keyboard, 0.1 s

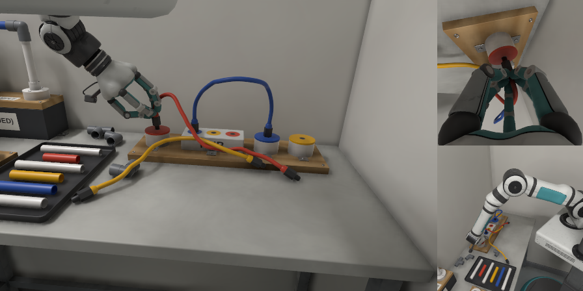R -163 210 707, 65 72 25, 62 -69 37, 14, tips 0 -14 144, 11 -4 144, 12 11 146, -12 11 146, -10 -3 144. Base. Camera 321, 2 39 92, 100 -4 0

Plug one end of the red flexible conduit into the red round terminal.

> f2 x14
